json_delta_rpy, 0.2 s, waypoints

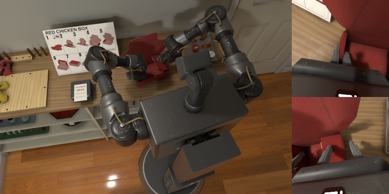R 560 -102 99, 57 3 -82, 6 -100 0, 55. L 556 102 33, 58 3 -82, 6 -100 0, 9. Base. Camera -205 249 1226, 43 -13 -90, -33 -94 -3

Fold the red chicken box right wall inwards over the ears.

{"right": {"position": {"x": 3.2, "y": -0.9, "z": -24.7}, "rotation": {"roll": 0.0, "pitch": 0.0, "yaw": -0.1}}, "left": {"position": {"x": -0.2, "y": -1.1, "z": -1.2}, "rotation": {"roll": -0.1, "pitch": 0.0, "yaw": -0.5}, "grip": 0.00}}
